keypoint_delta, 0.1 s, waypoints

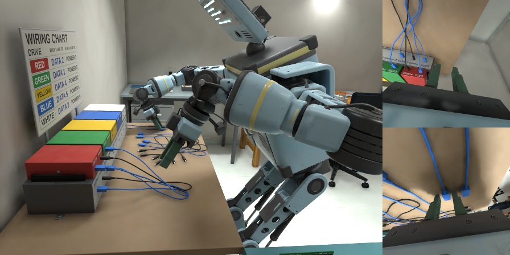R -150 470 1293, 51 86 -3, 5 0 100, 28. L -51 285 555, -49 87 -6, 10 -1 -99, 28. Base. Camera 1288, 2 34 94, 100 -5 0

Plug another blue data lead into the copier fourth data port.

R500508499500500502500500502 L500501500 B500500500
